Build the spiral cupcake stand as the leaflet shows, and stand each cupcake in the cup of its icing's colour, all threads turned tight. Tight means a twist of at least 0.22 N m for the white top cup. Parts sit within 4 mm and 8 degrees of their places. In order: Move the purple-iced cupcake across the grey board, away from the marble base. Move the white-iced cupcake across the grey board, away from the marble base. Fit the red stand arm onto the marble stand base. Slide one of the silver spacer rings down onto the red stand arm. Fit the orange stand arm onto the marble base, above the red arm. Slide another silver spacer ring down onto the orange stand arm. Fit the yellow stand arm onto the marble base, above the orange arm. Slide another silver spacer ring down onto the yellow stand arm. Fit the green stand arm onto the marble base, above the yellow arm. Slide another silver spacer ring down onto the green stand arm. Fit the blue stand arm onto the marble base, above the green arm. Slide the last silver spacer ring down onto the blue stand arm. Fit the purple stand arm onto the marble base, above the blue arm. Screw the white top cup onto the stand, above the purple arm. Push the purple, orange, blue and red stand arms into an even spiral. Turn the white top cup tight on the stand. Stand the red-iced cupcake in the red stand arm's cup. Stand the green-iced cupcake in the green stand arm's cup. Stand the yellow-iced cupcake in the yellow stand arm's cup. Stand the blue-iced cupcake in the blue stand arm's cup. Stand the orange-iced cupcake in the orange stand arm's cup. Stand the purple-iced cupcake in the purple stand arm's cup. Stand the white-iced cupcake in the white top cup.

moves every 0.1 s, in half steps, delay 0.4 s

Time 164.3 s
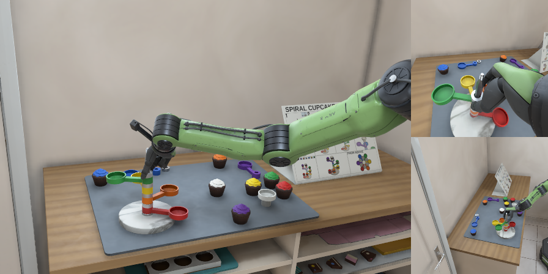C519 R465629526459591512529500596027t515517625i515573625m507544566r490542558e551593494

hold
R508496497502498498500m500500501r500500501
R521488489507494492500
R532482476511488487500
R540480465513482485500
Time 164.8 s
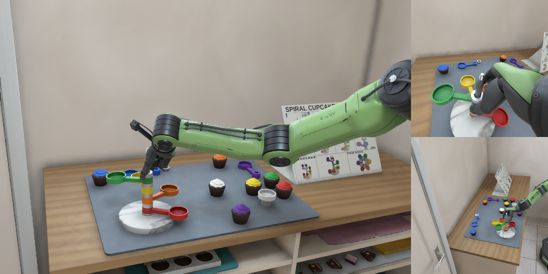C519 R465629526459591512529500596034t515513624i515580625m506544574r490540565e551593494

R543486449511478485500
R540496435507476484500
R531510422501474486500
R520522413495472488500
R510530408489474491500
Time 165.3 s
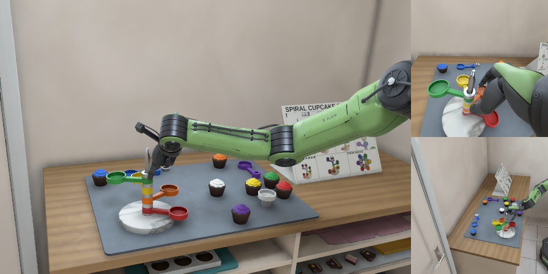C519 R472626520466593516518490598034t515513624i515580625m506543574r490540566e558595498

R506532410486478493500
R505528422486482493500
R506520438491486491500
R505512460494490494500
R503506482
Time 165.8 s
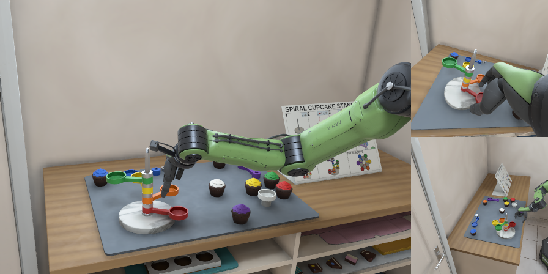C519 R479630498473596506493492599034t515513624i515580625m506543574r490540566e563603493

hold
hold
hold
B501500498
B506500491
